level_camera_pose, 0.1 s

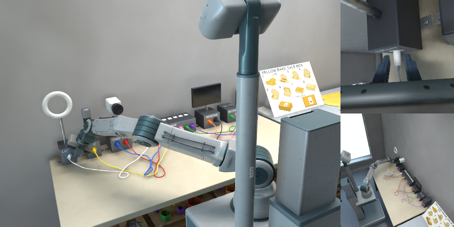R -511 649 1250, -66 71 25, 74 57 36, 27. Base. Camera 703, -2 35 94, 100 6 0
R372662562434571525574557536027 B500500500

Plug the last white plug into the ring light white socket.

R374661562
